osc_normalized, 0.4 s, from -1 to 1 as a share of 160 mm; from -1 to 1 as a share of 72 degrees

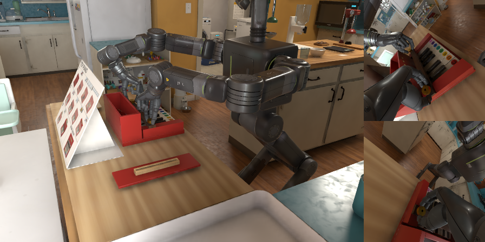R 482 -260 956, 11 13 -99, -99 13 -9, 24, tips 15 27 125, 23 65 126, 7 66 125, -10 40 66, -22 39 60. L 483 -24 954, 15 8 -99, 3 100 8, 27, tips 15 -25 124, 24 -68 125, 7 -67 125, -9 -40 66, -22 -39 59. Base. Camera 835 928 1416, -41 -81 -42, -89 45 1

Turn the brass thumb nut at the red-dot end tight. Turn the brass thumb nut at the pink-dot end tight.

[-0.003, 0.003, -0.003, -0.002, 0.001, -0.457, 0.94, 0.019, 0.150, -0.058, -0.011, -0.072, -0.027, -0.006, -0.061, -0.029, 0.000, 0.000, -0.019, 0.002, 0.007, -0.013, 0.003, 0.002, 0.001, 0.007, 0.003, -0.457, 0.58, 0.002, -0.018, 0.004, 0.000, 0.022, 0.005, -0.006, -0.009, 0.001, 0.000, 0.000, 0.000, 0.000, 0.000, 0.000, 0.000, 0.000, 0.000]
